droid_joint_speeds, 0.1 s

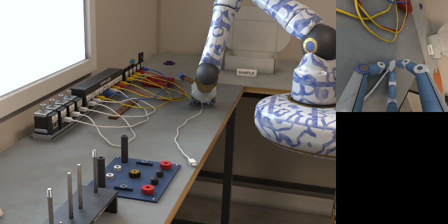R joints 34 55 32 128 65 -77 45, 449 -227 18, 22 -79 -57, -76 -51 41, 19, tips 0 -16 146, 16 9 146, -15 10 147. Torso joints 584. Base. Camera 111 1491 527, 25 -92 -31, -96 -27 2

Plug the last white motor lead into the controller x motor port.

[-0.01, 0.03, -0.02, -0.02, -0.02, 0.00, 0.01, 0.91, 0.000, 0.018, -0.014, -0.024, -0.017, -0.014, 0.031, -0.019, -0.019, 0.000, 0.000, 0.000, 0.00]
